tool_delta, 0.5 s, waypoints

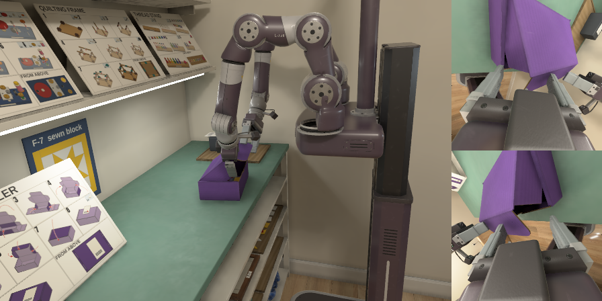R 61 417 1322, -29 79 -54, 38 61 69, 93. L -2 416 1149, 9 78 61, 14 -62 77, 93. Base. Camera 561, -2 31 95, 100 8 0

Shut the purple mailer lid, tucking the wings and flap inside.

R567469462500500500463 L505528454507500529490 B500500500
